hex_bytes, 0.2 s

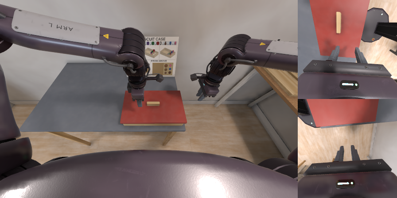R 287 462 323, 0 100 0, 0 0 100, 22. L -44 420 275, 0 100 0, 0 0 -100, 50. Base. Head 0 56. Camera 624, 0 83 56, 100 0 0

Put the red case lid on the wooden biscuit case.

800800800800800800CC66F88B17798008008008C4800800800800800
